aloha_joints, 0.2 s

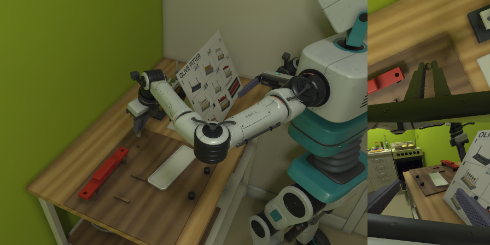R joints 6 1 -29 122 74 -78 143, 274 145 156, -17 97 -16, 97 13 -21, 128. L joints 120 96 -117 101 -100 74 21, 427 563 99, 34 8 -94, 25 -97 0, 16. Torso joints 378. Base. Camera -406 949 885, 63 -44 -64, -56 -83 2
[2.097, 1.682, -2.050, 1.769, -1.739, 1.293, 0.367, 0.13, 0.108, 0.019, -0.505, 2.122, 1.294, -1.367, 2.488, 1.00, 0.378, 0.000, 0.000, 0.000]

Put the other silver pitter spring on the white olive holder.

[2.111, 1.576, -1.991, 1.781, -1.706, 1.372, 0.478, 0.09, 0.108, 0.020, -0.505, 2.122, 1.294, -1.367, 2.488, 1.00, 0.378, 0.000, 0.000, 0.000]
